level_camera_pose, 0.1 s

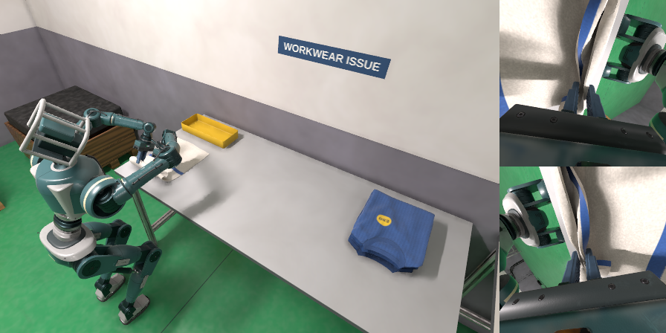R -511 1066 1189, -35 80 -49, 46 61 65, 12. L -636 1071 1273, -34 81 -48, -47 -58 -66, 15. Base. Camera 1923, 0 66 75, 100 0 0
R372766547465580451546561565012 L341768568466581452453442434015 B500500500

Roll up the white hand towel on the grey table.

R373767549462574445544567560010 L342768570463576447456435438013
